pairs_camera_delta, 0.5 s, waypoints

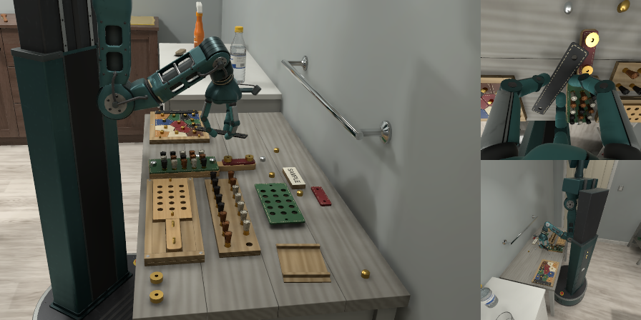R -50 -79 1292, -4 91 42, -33 38 -86, 33, tips 0 -29 153, 20 12 152, -19 11 152. Base. Camera 576, 5 -90 -43

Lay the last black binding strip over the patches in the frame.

position x=-101 y=-39 z=+85 rotation rx=+1.9 ry=-21.0 rz=-9.4 grip=-15 thumb thumb_x=+0 thumb_y=+8 thumb_z=-2 index index_x=-2 index_y=-5 index_z=-1 middle middle_x=+2 middle_y=-5 middle_z=-1 | base forward=+0 left=+0 turn_left=+0.0
